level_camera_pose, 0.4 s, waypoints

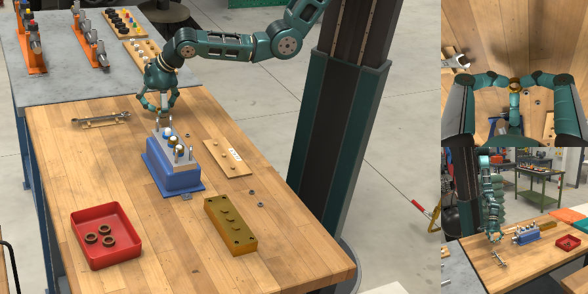R -110 774 1322, 0 100 0, 98 0 -22, 21, tips 0 -19 135, 16 9 136, -16 9 135. Base. Camera 807, 5 55 83, 100 -9 0
R472694581500600500598500478021t500500500i500500500m500500500 B500500500

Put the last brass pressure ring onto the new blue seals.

R477673556500600501579500439006t500504497i492495495m508495495
